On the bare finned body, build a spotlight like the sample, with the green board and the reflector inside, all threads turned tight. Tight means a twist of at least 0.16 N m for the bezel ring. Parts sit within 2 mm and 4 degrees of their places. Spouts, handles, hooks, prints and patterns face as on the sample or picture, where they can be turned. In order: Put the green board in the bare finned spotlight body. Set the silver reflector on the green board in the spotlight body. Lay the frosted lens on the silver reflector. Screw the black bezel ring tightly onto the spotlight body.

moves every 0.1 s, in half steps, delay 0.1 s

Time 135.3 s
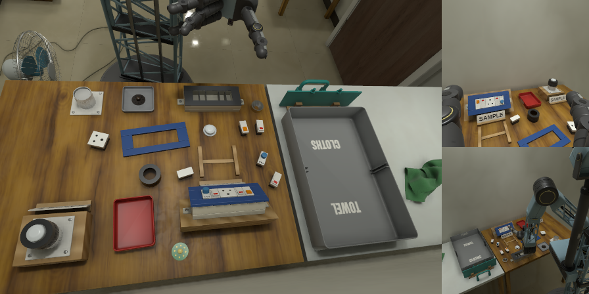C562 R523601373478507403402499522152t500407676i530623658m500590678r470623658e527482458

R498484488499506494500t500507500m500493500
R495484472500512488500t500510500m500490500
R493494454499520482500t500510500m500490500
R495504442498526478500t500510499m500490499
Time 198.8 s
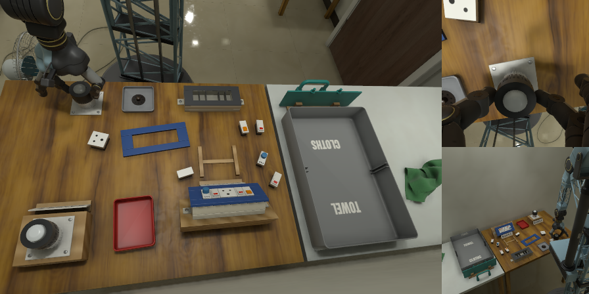C562 R426662372500600499403500522054t500460676i530595676m500538679r470606671e428479394

R500498500500602500500i500504498m500491498r500498501e516500499
R500498500500602500500i500505498r500498501
R500498502500596500500i500504498
R500498502500584500500
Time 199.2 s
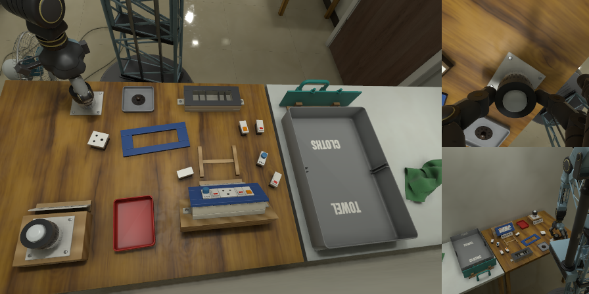C562 R426662373500600500447500585055t500460676i530599674m500538679r470604672e432479394

R500498500500566500500r500498501
R500498500500548500500
R500498500500526500500
R500498500500508500500i500499501m500490498r500498501
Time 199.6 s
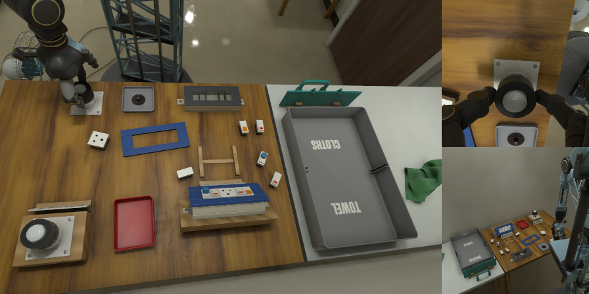C562 R426662373500600500490500600055t500460676i530601673m500538679r470602673e435479393

hold
hold
R500498500500496500500t500503499m500494499
R500498500500492500500t500501500m500499500
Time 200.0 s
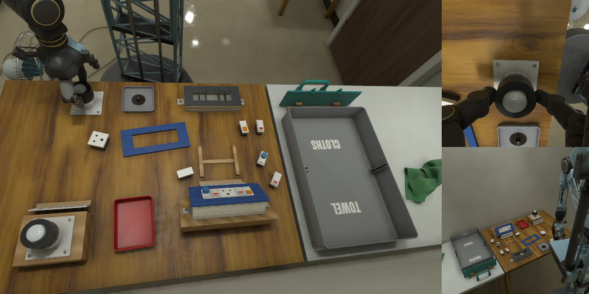C562 R426662373500600500491500600055t500460676i530600674m500538679r470601674e435479393

R500498500500484500500t500499500i500501499m500501500r500501500
R500498500500474500500
R500498500500454500500t500499500m500501500
R500500500500434500500t500498500
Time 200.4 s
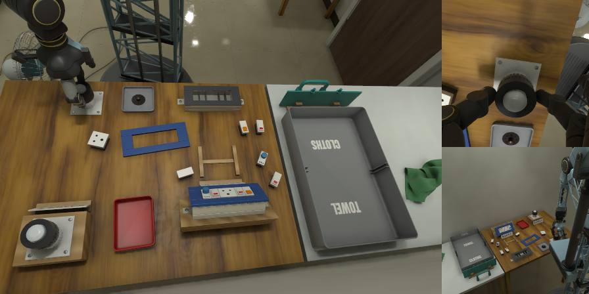C562 R426662373500600500475500597057t500459676i530600673m500540679r470602674e435479394

R500500500500414500500t500496500m500504500
R502500500500400500500t500495500i500510495m500504500r500509494
R502500502500394500500i500514492r500516489
R500500502500392500500t500498500i500516490r500518488
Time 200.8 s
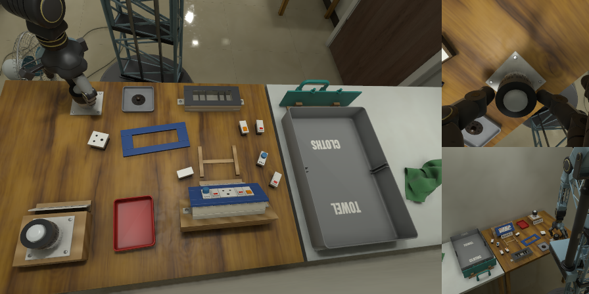C562 R426662372500600500420500559064t500456676i530606671m500543679r470606671e432478394

R500500500500392500500i500514490r500514490
R500500500500394500500i500510492r500508493e476500505
R500500500502394500500i500506495m500500499r500504496
R500500500502394500500i500503497r500503497
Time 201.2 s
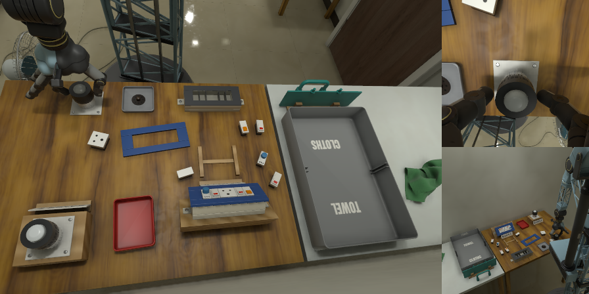C562 R426662372500600499402500481066t500455676i530622660m500544679r470621660e427478395

R500500500500394500500r500503497
R498500500500394500500i500502498r500503497e471502506
R500500500500394500500i500504497r500503497
R498500500500394500500r500503497
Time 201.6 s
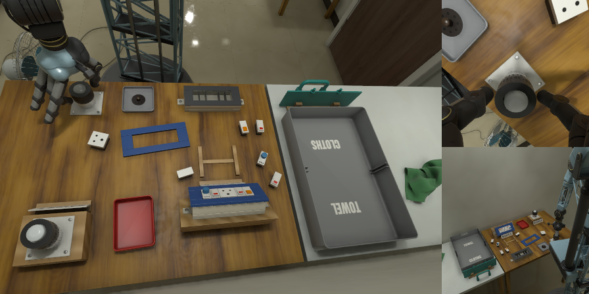C562 R426662372500600500447500415066t500455676i530622660m500544678r470619662e422479396

R498500500502394500500i500502498r500506494e454504507
R498500500502394500500e447506508
R496500501500394500500e443508511
R500500502500396500500
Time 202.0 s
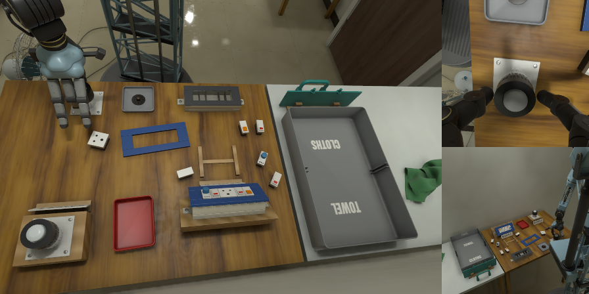C562 R426662372500600500516500401066t500455676i530625657m500544678r470618662e414480397

R500500500500400500500
R498500500502404500500
R500500500502408500500e445516511
R500500500500412500500
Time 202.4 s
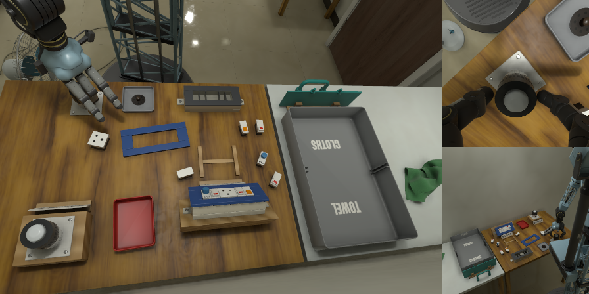C562 R426662373500600500580500441066t500455676i530625657m500544678r470619662e402482399

R500502500500412500500e457516510
R500502500502414500500
R498500500502414500500
R500500500500414500500
